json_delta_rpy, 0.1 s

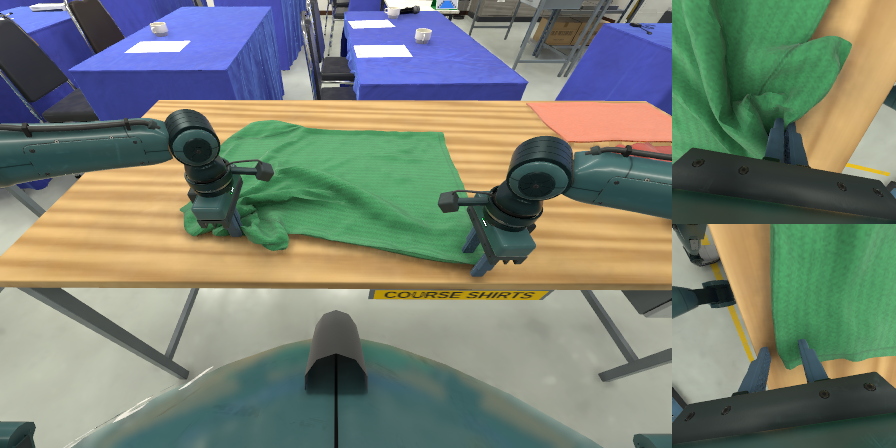R 389 -251 816, 5 -2 -100, 100 1 5, 39. L 461 200 816, 6 0 -100, -100 0 -6, 4. Base. Head 0 48. Camera 108 0 1224, 67 0 -74, 0 -100 0

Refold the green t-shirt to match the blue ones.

{"right": {"position": {"x": 0.7, "y": 0.0, "z": -0.3}, "grip": 0.31}, "left": {"grip": 0.02}}
